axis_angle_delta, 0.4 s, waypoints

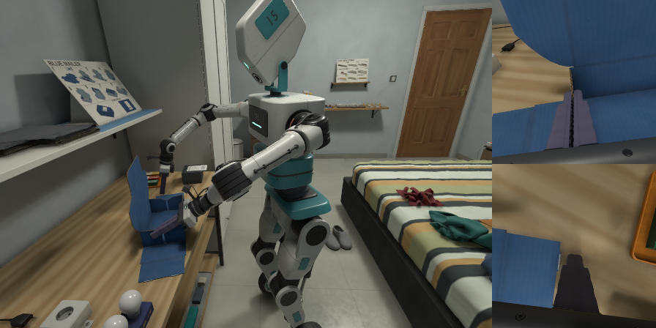R 564 -365 15, 26 -3 -97, -8 -100 1, 0. L 581 63 58, 89 -7 -45, -8 -100 0, 2. Base. Camera 461 861 616, -27 -89 -37, -95 31 -3

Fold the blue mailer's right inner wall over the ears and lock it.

right position: 0.2 1.3 0.6; rotation: 1.00 -0.02 0.00 3.0; gripper: 0.0
left position: -0.2 -0.1 -0.8; rotation: 0.07 -0.99 0.11 1.0; gripper: 0.0
base: 0.0 0.0 0.0
